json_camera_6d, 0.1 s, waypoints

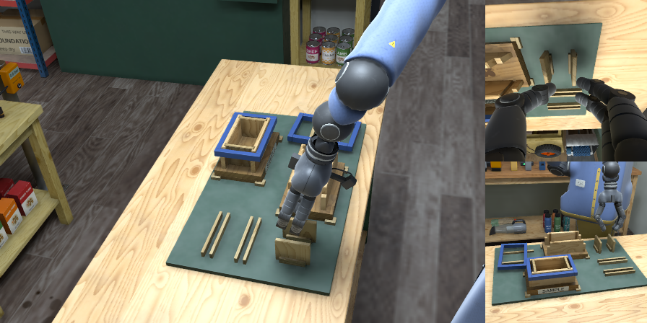R 112 114 1217, -21 72 67, -38 57 -73, 35, tips 0 -30 177, 15 28 178, -15 28 178. Base. Camera 993, -7 -78 -62
{"arm": {"position": [0.112, 0.114, 1.217], "rotation": [0.903, 0.402, -0.152, -0.377, 0.572, -0.729], "gripper": 0.035, "thumb": [0.000, -0.030, 0.177], "index": [0.015, 0.028, 0.178], "middle": [-0.015, 0.028, 0.178]}, "base": [0.000, 0.000, 0.000]}

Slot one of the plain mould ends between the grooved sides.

{"arm": {"position": [0.104, 0.142, 1.216], "rotation": [0.923, 0.380, -0.065, -0.291, 0.576, -0.764], "gripper": 0.035, "thumb": [0.000, -0.030, 0.177], "index": [0.015, 0.028, 0.177], "middle": [-0.015, 0.028, 0.178]}, "base": [-0.001, 0.001, 0.000]}
